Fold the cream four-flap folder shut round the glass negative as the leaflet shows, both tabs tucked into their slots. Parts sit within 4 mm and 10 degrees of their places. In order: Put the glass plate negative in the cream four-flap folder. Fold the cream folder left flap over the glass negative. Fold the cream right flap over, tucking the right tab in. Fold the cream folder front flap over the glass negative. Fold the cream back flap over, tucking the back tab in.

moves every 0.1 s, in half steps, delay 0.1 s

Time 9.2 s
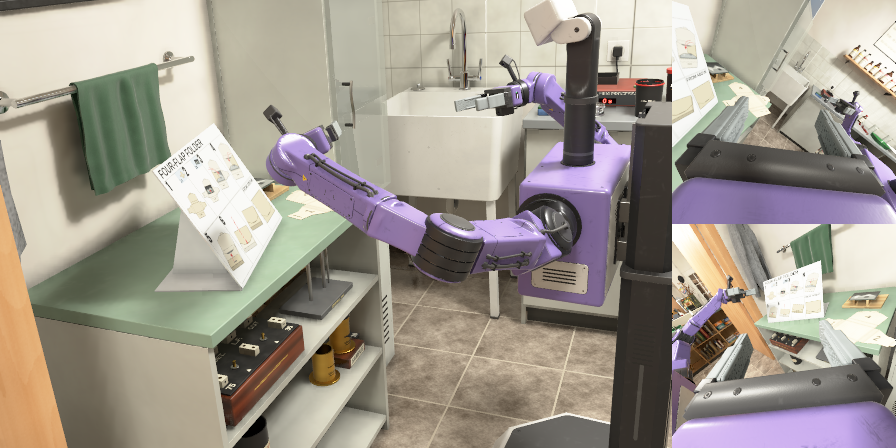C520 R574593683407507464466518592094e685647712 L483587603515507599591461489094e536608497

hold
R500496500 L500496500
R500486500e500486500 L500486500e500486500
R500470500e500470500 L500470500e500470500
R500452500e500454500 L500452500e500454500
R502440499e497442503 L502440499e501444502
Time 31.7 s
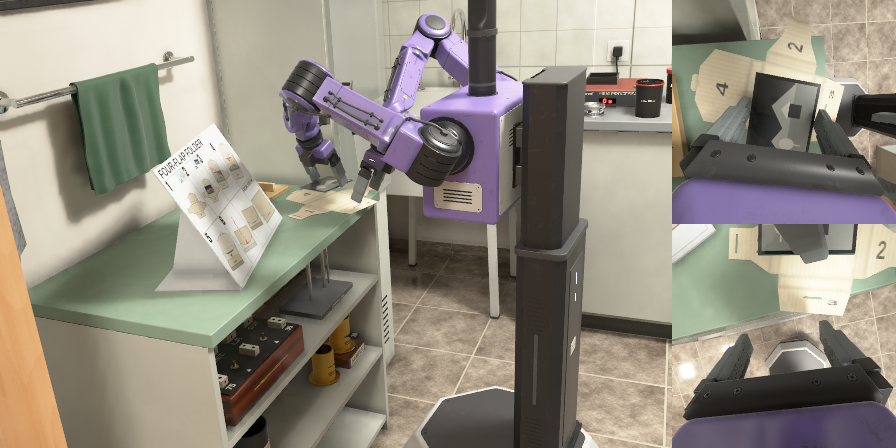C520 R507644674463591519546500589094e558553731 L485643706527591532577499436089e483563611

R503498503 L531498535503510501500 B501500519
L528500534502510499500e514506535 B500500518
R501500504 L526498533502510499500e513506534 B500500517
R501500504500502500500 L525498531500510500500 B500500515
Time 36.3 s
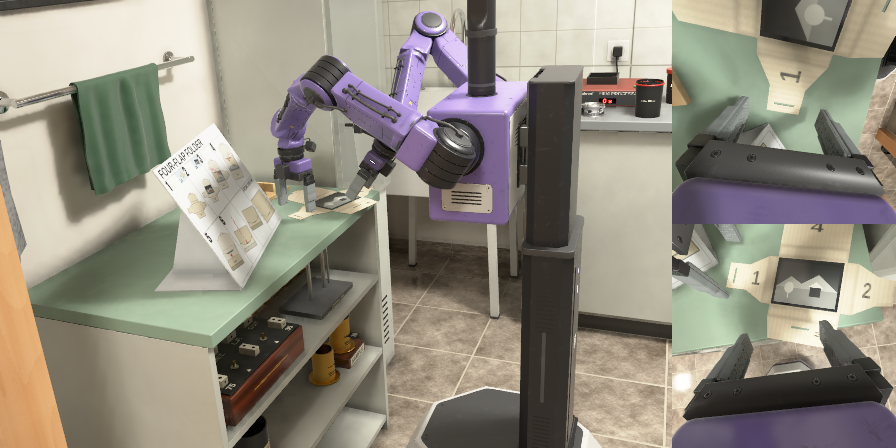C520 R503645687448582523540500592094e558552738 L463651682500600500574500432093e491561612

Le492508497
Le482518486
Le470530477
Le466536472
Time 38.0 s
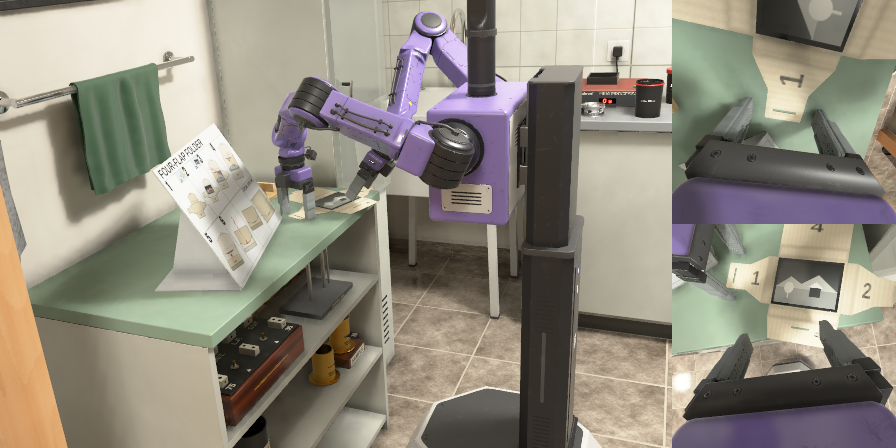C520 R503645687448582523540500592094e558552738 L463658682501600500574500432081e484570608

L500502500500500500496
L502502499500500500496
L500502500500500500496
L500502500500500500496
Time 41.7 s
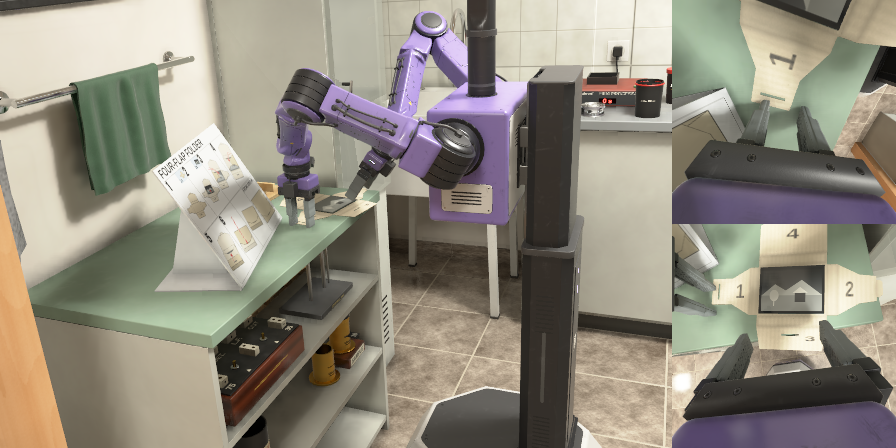C520 R503645687448582523540500592094e558552738 L467658664500600501587501451040e483563591

L500490500500500500526
L500486500
hold
hold
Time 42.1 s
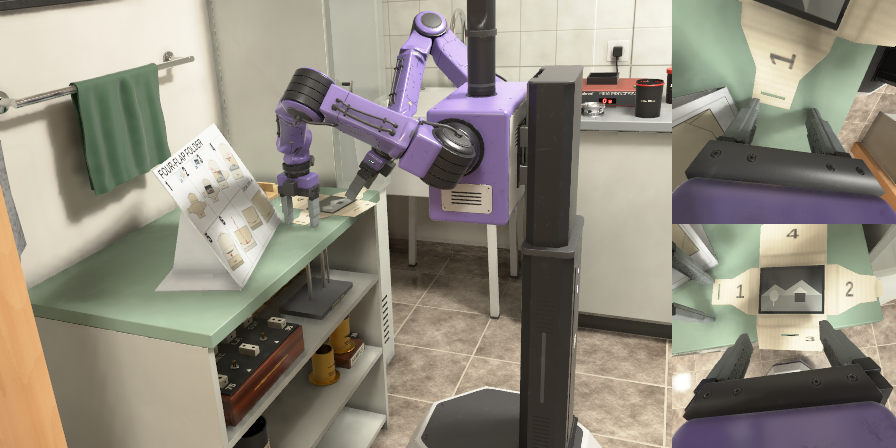C520 R503645687448582523540500592094e558552738 L467656664500600501587501451066e483562591

hold
L497500514500506500500
L493500533497514499500
L492506540497516499500
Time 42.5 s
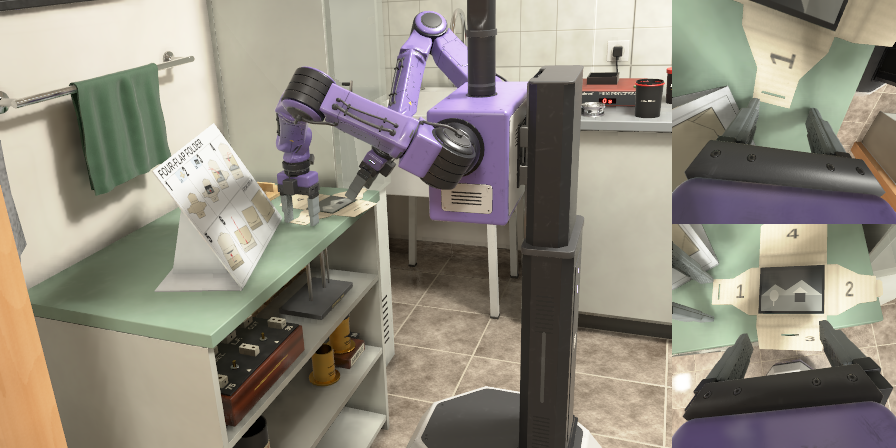C520 R503645687448582523540500592094e558552738 L466656665500600501587501450066e483563593

L492512535498514501500
L495514521500508500500
L497512510
hold
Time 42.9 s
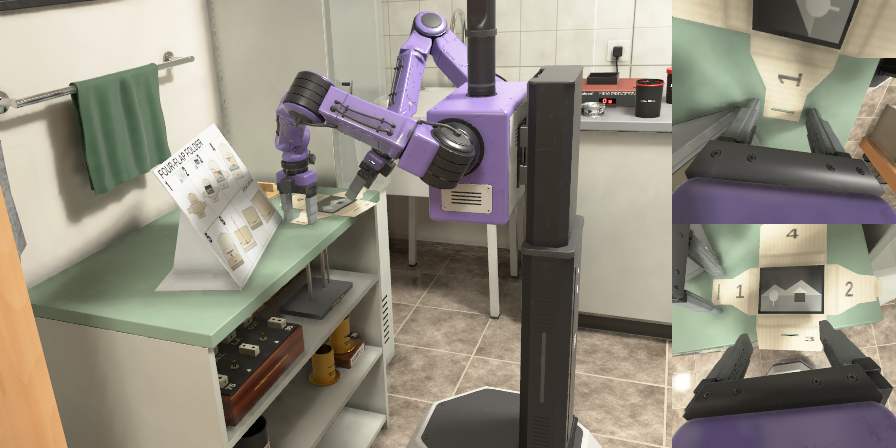C520 R503645687448582523540500592094e558552738 L465658671500600500583500443066e483566598

hold
hold
hold
L500502500500500500496
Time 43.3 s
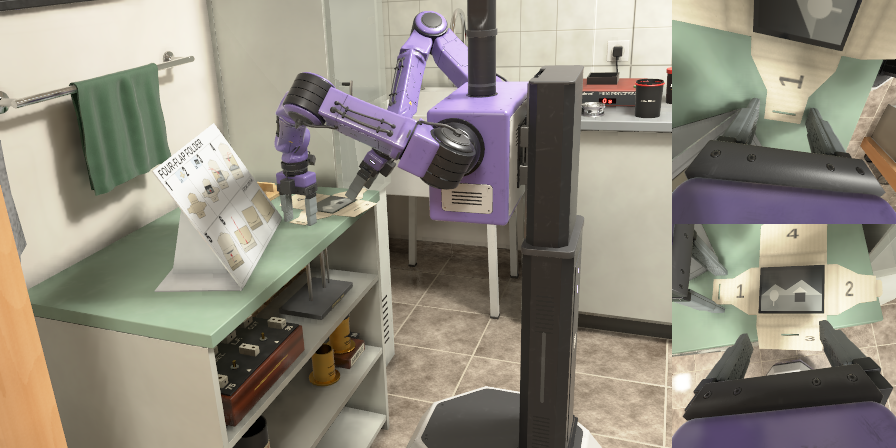C520 R503645687448582523540500592094e558552738 L465658671500600500582500443066e483566598

hold
L500502500500500500496
hold
L499504498500500500496
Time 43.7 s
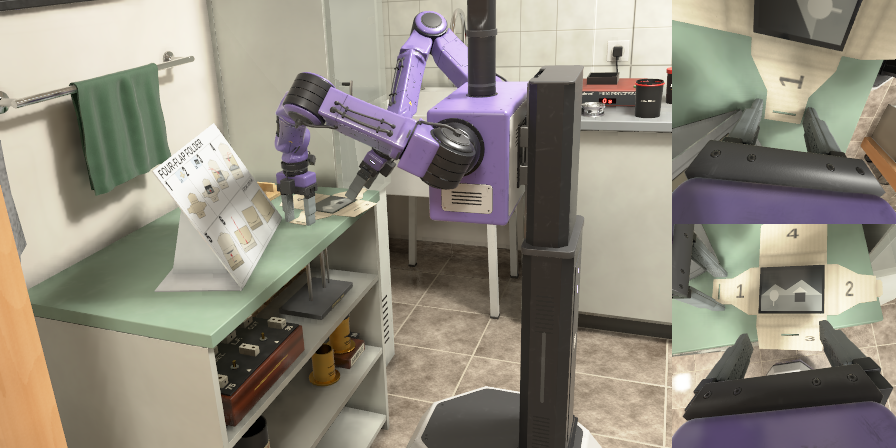C520 R503645687448582523540500592094e558552738 L465658671500600500582500443058e483566598

hold
L501502497500500500496
hold
L500502500500500500496
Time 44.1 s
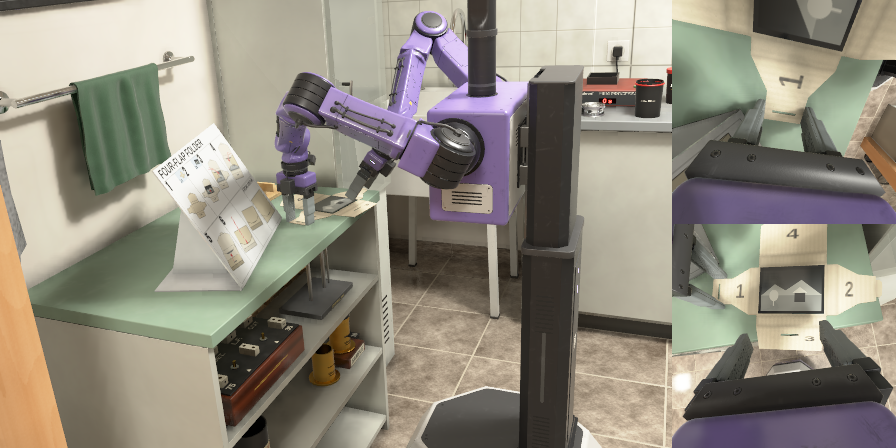C520 R503645687448582523540500592094e558552738 L465658671500600500582500443051e483566598

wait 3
L500502496
L501502491500498500500
L502502482500496500500
L501502476500494500500
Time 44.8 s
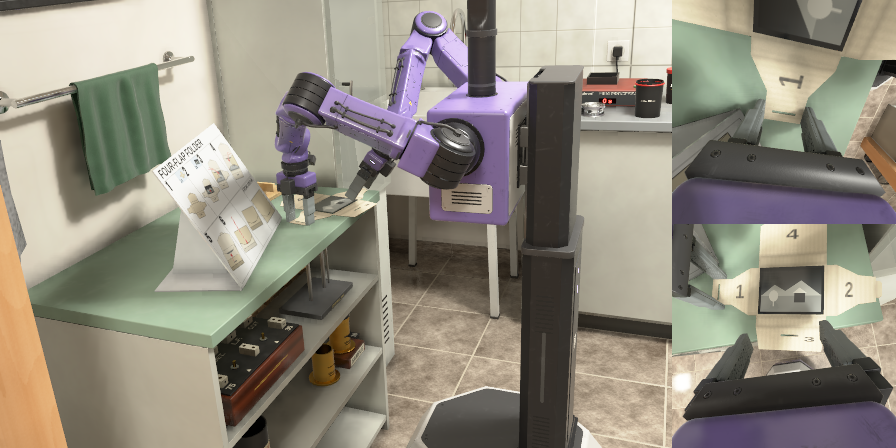C520 R503645687448582523540500592094e558552738 L465658670500600500583500444051e483566597

L503502469500492500500
L504502466500490500500
L505502462500490500500
L505502462500490500500
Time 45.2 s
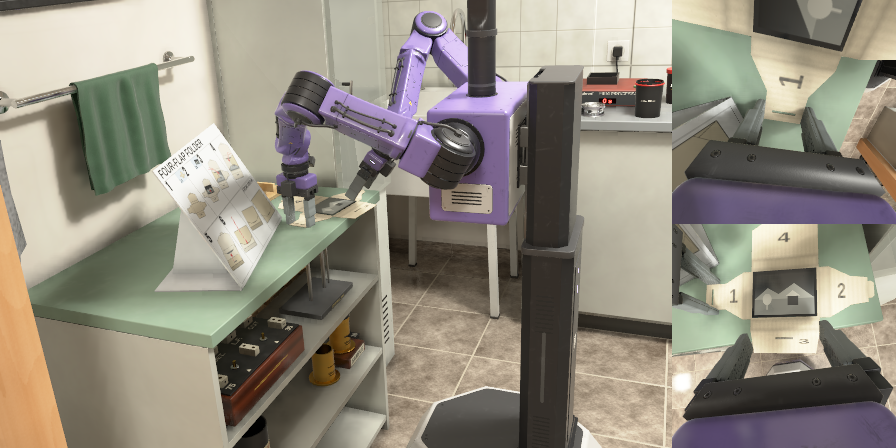C520 R503645687448582523540500592094e558552738 L466658665500600500585500448051e482564592

L504502460500490500500
R496504500500500500460 L505502462500490500500
R474522504500502500460 L504502466500490500500
R451542506500506500468 L504502471500492500500
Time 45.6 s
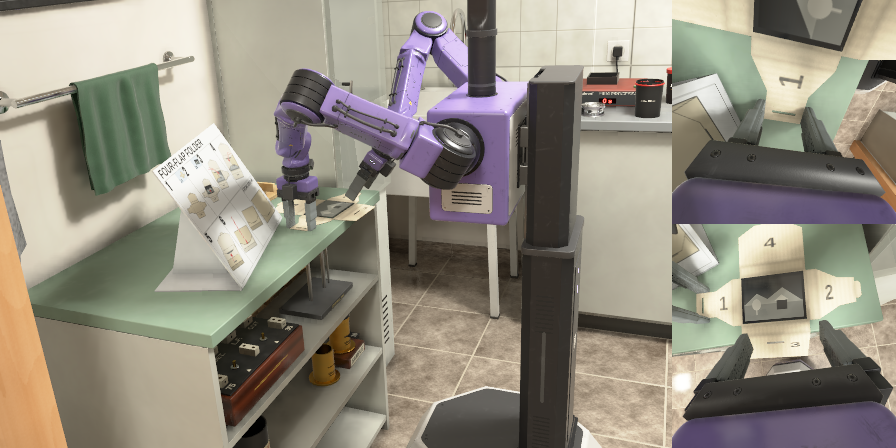C520 R502645687448582523540500592067e557553737 L467658658500600500588500453051e482562586

R453550505 L502502478500494500500
R471548503 L501502485500496500500
R491538499 L499502492
R500528500
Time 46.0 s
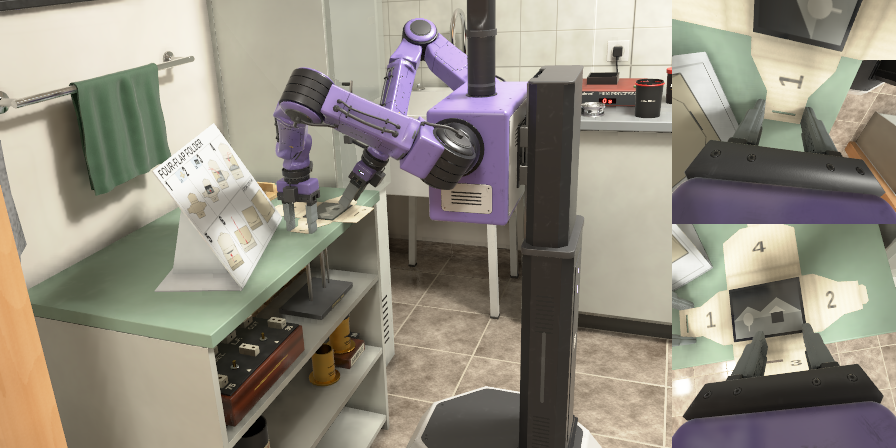C520 R496654688449582524543500590051e550557735 L467658655500600500590500457051e483562583

R502516499 L500500500494500502500
L500496500487500505500e511484530
L500490500476500511500
R500506500500500500500 L501486502468500517500
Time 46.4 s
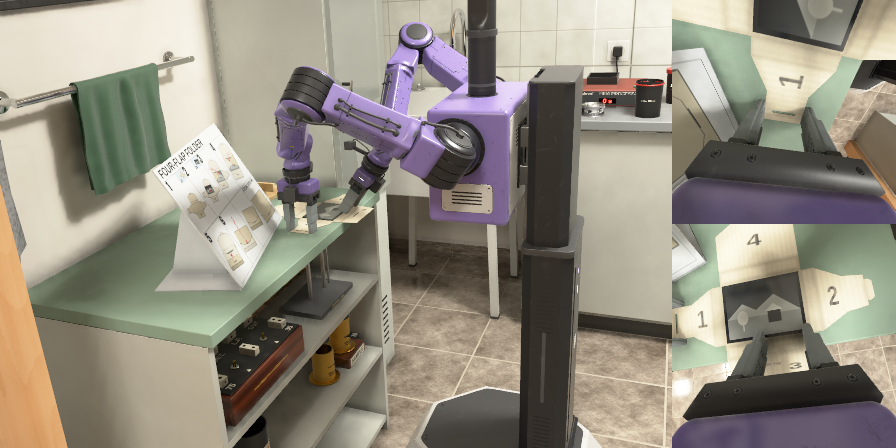C520 R496656688448582524543500590051e549558735 L467658654498600496590500457051e484560588

L501482504462500519500
L501482504458500520500
L500482506458500520500
L500482506458500520500
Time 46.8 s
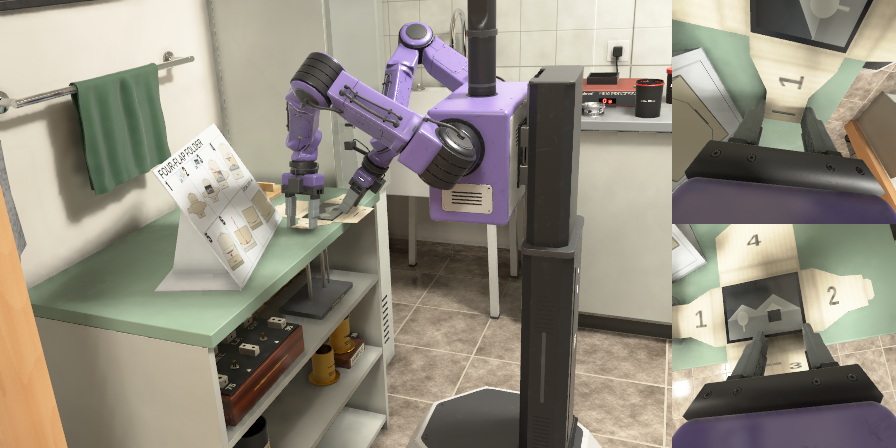C520 R496656687448582525543500590051e549558734 L467654655487596473590500457051e490556603

L501480508458500520500
L504478509460500520500
L504480511462500519500
L504482511467500515500
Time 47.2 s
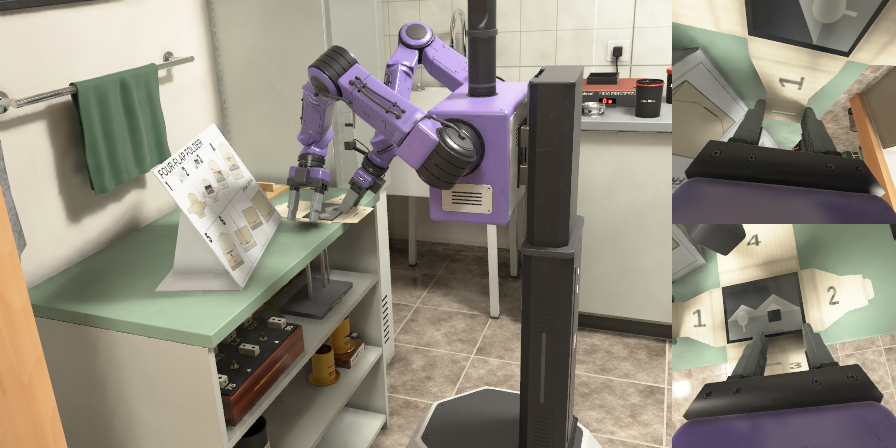C520 R496656687448582525543500590051e549558734 L468651656477584451590500457051e499557618

L503490507478500510500
L502496506491500504515
L500500504498500501500
hold
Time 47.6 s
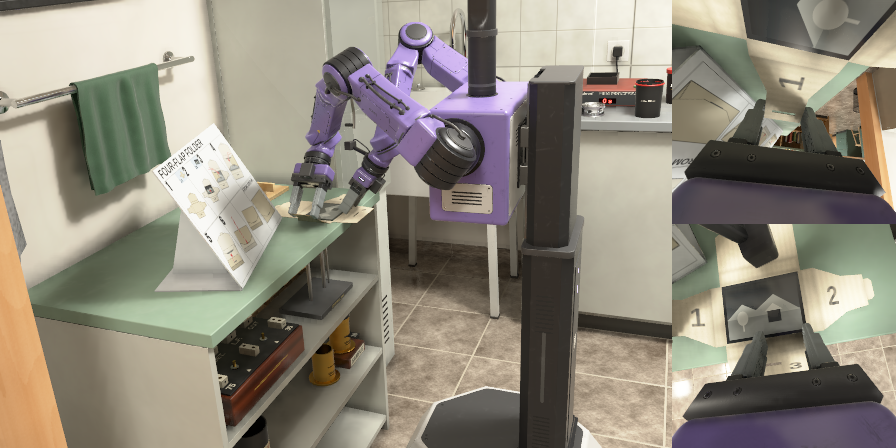C520 R496656687448582525543500590051e549558734 L468649657472575441590500457066e502559624

L498500501
L497502497504500499500
L492508484524500489500
L485514472547500478500
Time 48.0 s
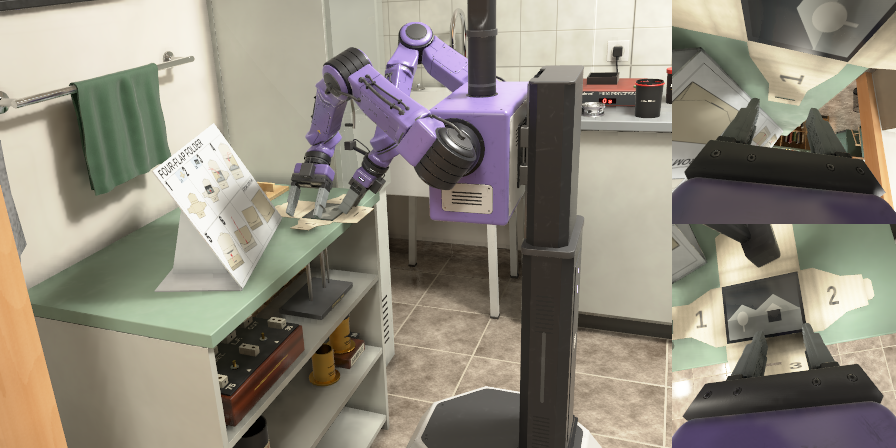C520 R496656687448582525543500590051e549558734 L468649657472576442590500457066e501558622

L481516462565500469500
L480516460573500466500
L483514462573500466500
L485512465569500467496
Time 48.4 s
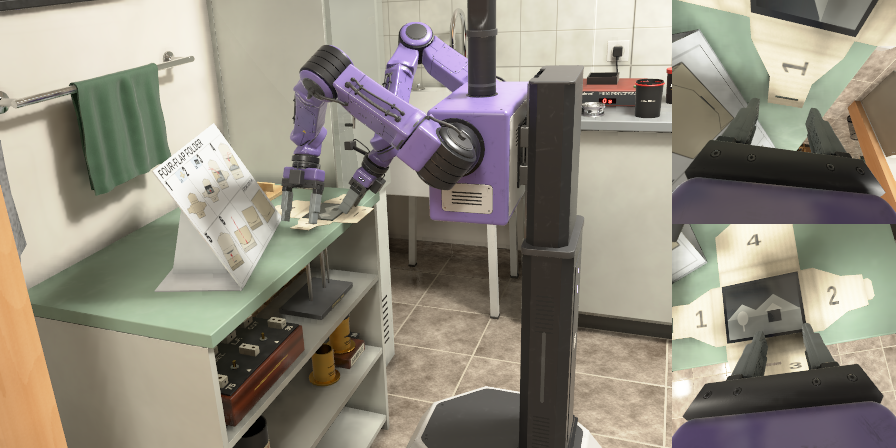C520 R496656687448582525543500590051e549558735 L465652650488596474590500457066e487555592

L488508475549500477500
hold
hold
hold
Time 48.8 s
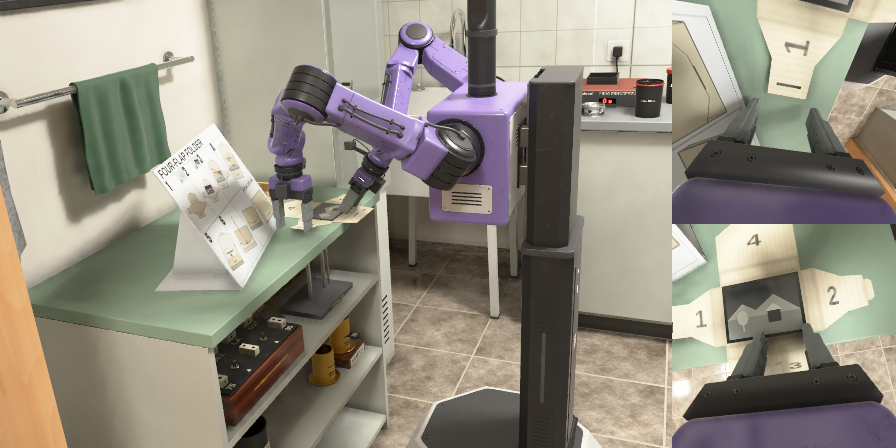C520 R496656687448582525543500590051e549558735 L463653646500600500590500457066e484560575

L498500501
L497500499500500500496
hold
L500500500500500500496
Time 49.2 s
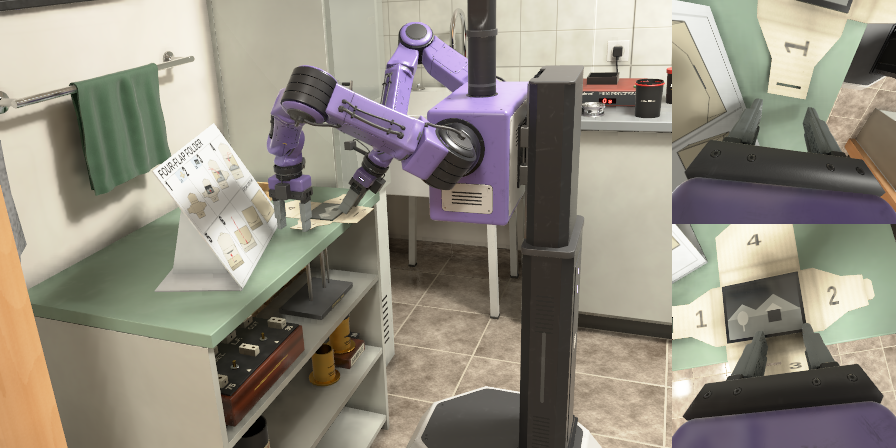C520 R496656687448582525543500590051e549558735 L463653646500600500590500457058e484560574

hold
L500500500500500500496
hold
L498500501500500500496
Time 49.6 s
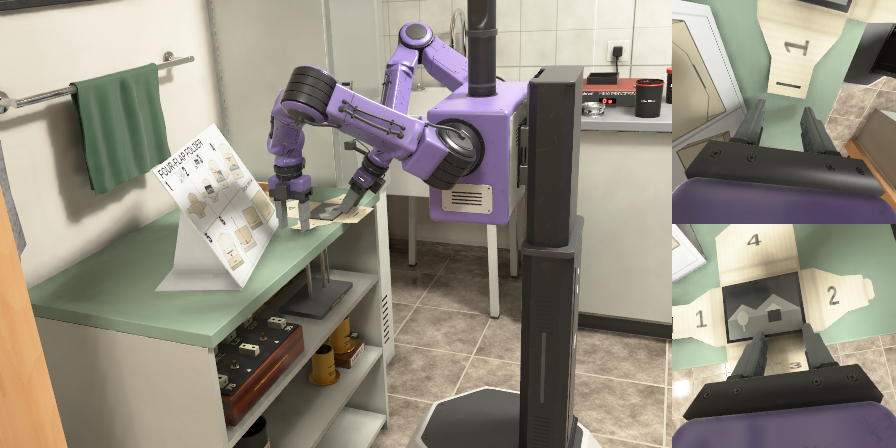C520 R496656687448582525543500590051e549558735 L463653646500600500590500457050e484560574

hold
L498500501500500500496
hold
L500502500500500500496
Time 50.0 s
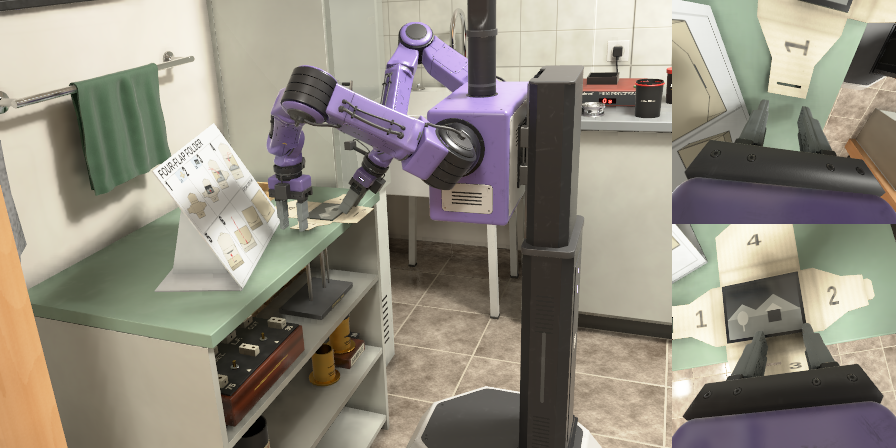C520 R496656687448582525543500590051e549558735 L463653646500600500590500457042e484560574

hold
L501500502500500500496
L499500503
L498500501500500500496
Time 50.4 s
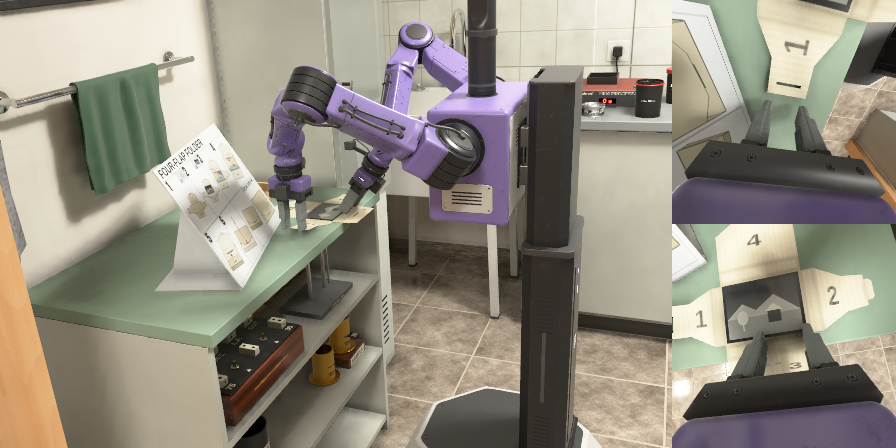C520 R496656687448582525543500590051e549558735 L463653646500600501590500457034e484560574

hold
L500500500500500500496
hold
L501500502500500500496
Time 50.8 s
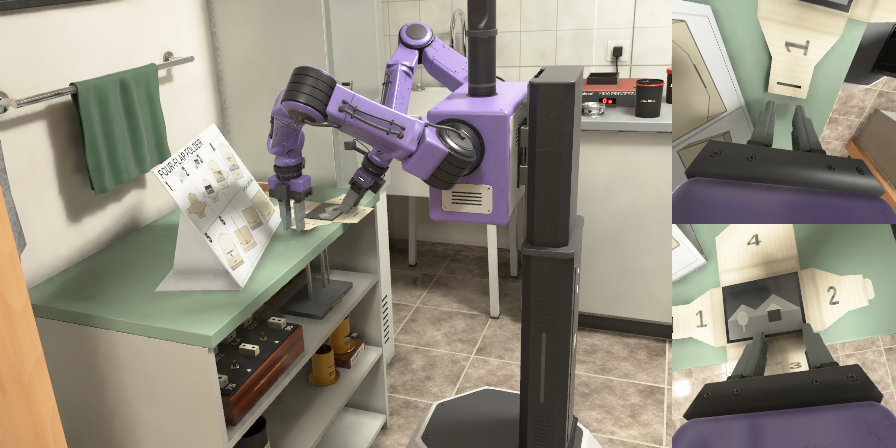C520 R496656687448582525543500590051e549558735 L463653646500600501590500457026e484560574

hold
L498502501500500500496
hold
hold
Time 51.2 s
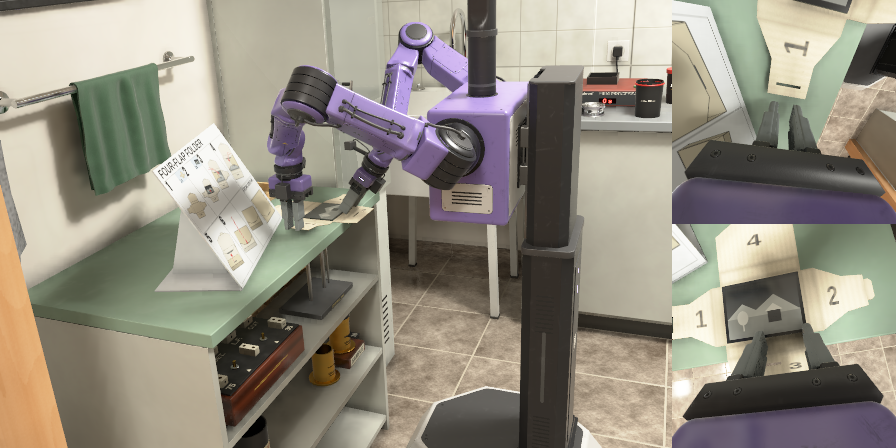C520 R496656687448582525543500590051e549558735 L463653646500600501590501457018e484560574

hold
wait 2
L502514506499500498497
L504526511
L507526512
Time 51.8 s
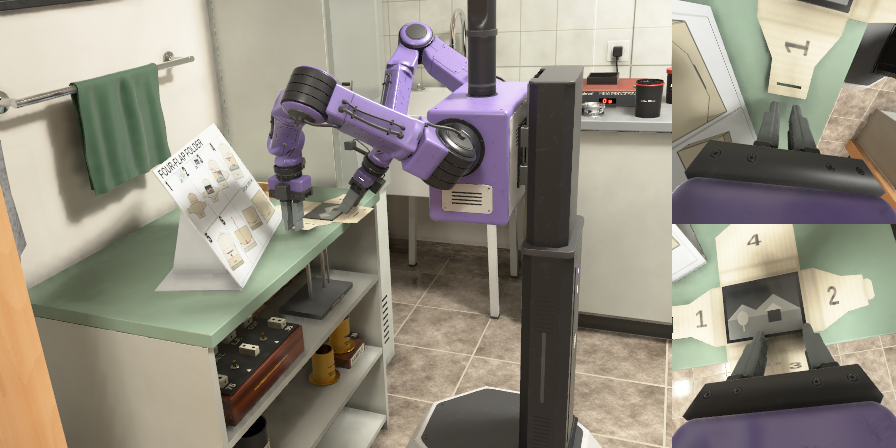C520 R496656687448582525543500590051e549558735 L463654647500600500590500457015e483561575

L504514511
hold
L501498504
L502490506
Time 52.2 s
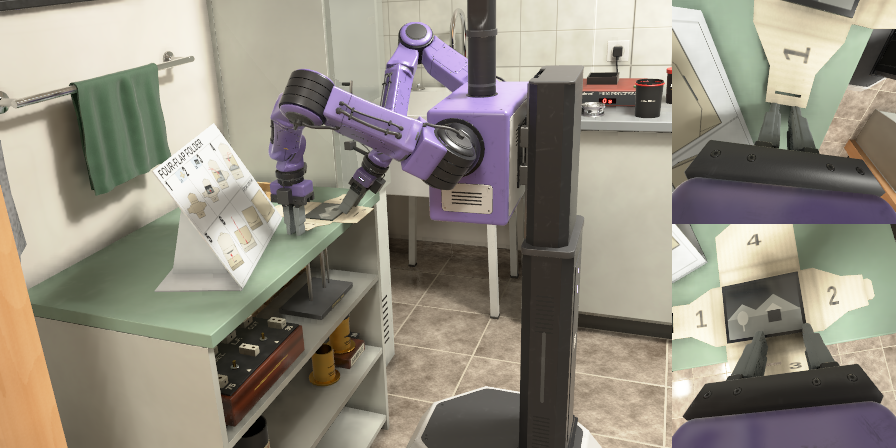C520 R496656687448582525543500590051e549558735 L464657648500600500590500457015e483561577

L503480507
L504470511
L508464514
L509464518
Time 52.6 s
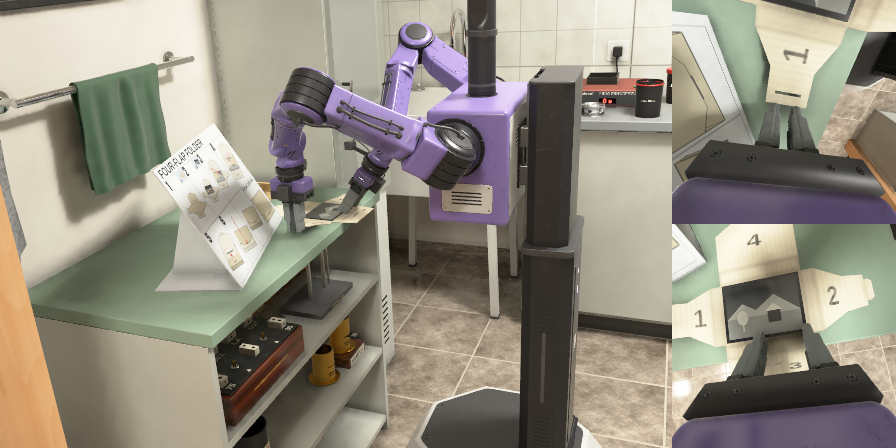C520 R496656687448582525543500590051e549558735 L464653649500600500590500457015e484560577

L510464522
L513466527500500500500
L514468531
L515472533
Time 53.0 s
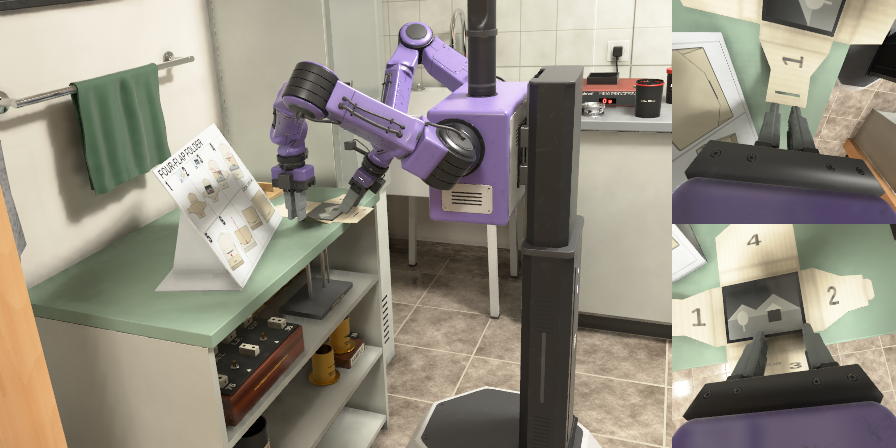C520 R496656687448582525543500590051e549558735 L466646652500600500590500457015e485557579

L516476537
L521486543
L525498553
L524516551
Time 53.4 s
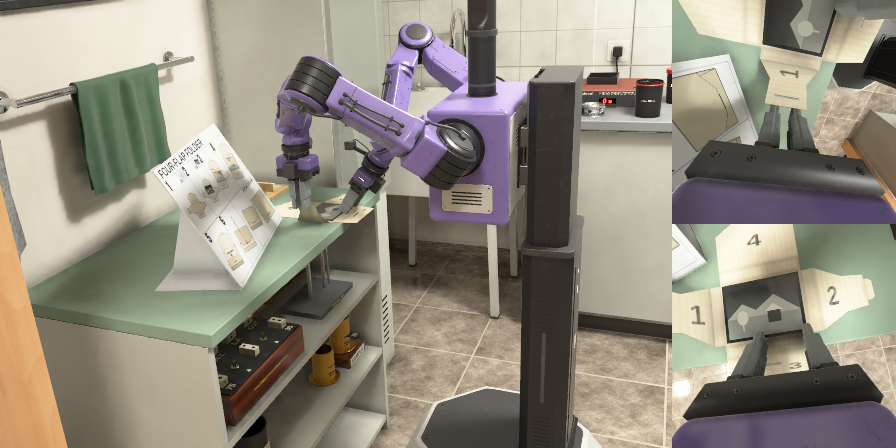C520 R496656687448582525543500590051e549558735 L470643660500600500590500457015e486556584

L518530542
L513540527
L506546517
L503558507
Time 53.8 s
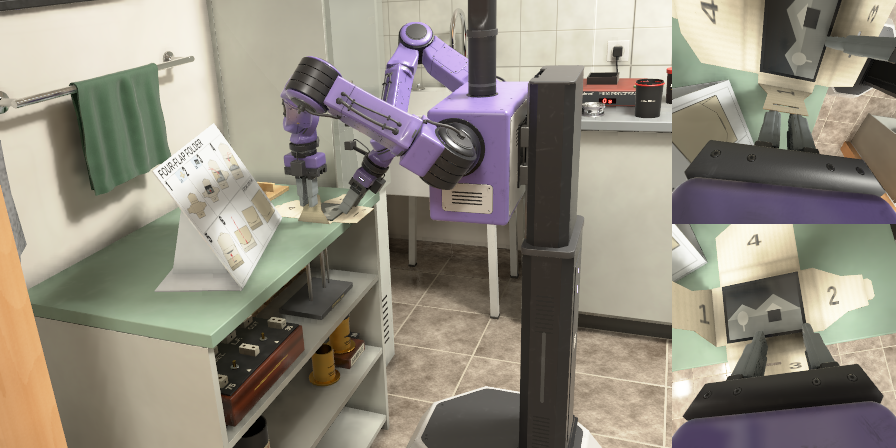C520 R496656687447581525543500590051e549558735 L473648665500600500590500457015e485559590

L498538507e497510514
L501520502
L500510500
L498510494
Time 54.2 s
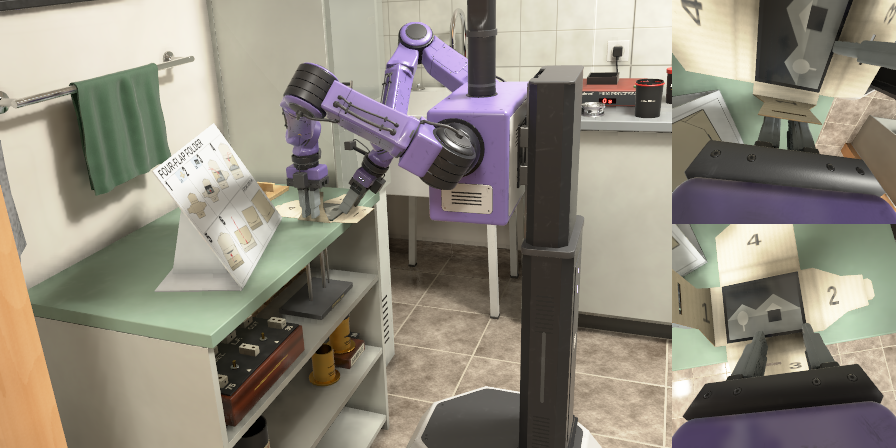C520 R496656687448582525543500590051e549558735 L473653666500600500590500457015e484561592

L495516491
L495522491
L496524495
L498518501
